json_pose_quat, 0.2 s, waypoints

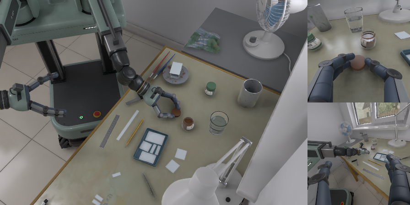R 612 -3 254, -13 95 -27, 98 8 -19, 126, tips 0 -75 146, 12 74 147, -12 74 147. L 619 408 19, 52 69 -51, 72 -67 -18, 27, tips 0 23 144, 12 -17 144, -12 -27 147. Camera 1259 185 1018, -57 12 -81, 22 97 -1
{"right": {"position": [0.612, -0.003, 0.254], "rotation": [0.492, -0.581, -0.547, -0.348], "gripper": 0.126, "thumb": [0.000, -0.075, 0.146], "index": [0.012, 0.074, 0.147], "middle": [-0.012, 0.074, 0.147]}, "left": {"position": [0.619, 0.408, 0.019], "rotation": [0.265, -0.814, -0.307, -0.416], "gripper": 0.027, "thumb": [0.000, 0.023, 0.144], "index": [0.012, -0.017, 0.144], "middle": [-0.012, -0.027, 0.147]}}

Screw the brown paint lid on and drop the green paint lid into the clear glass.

{"left": {"gripper": 0.000, "thumb": [0.000, -0.004, 0.132], "index": [0.012, -0.001, 0.138], "middle": [-0.012, 0.001, 0.137]}}
